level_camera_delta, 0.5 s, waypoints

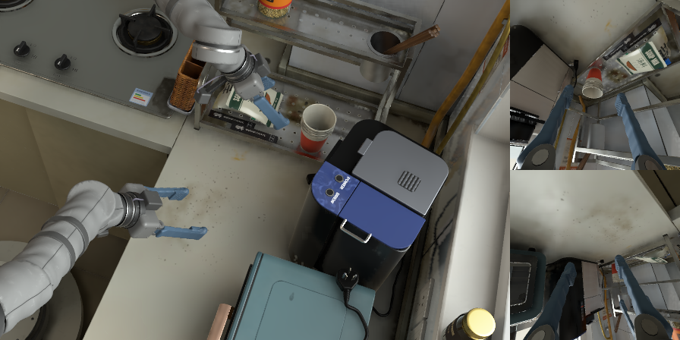R -15 1201 608, 69 65 32, -43 0 90, 82. L 148 1089 819, 51 85 14, -27 0 96, 88. Camera 1312, 9 85 51, 99 -10 0

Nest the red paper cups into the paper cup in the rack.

R500500500500500500500 L485494496500500502500
